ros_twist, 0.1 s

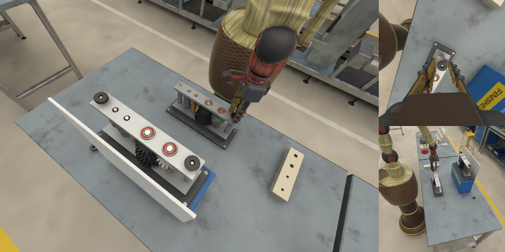R 426 130 180, 0 0 -100, 87 49 0, 36. Base. Camera 839 164 675, -46 -24 -86, -58 81 8

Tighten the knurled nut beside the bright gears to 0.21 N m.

twist: {linear: {x: 0.001, y: 0.003, z: 0.001}, angular: {x: 0.00, y: 0.01, z: 2.07}}
gripper: {position: 0.000}
cmd_vel: {linear: {x: 0.000, y: 0.000}, angular: {z: 0.00}}
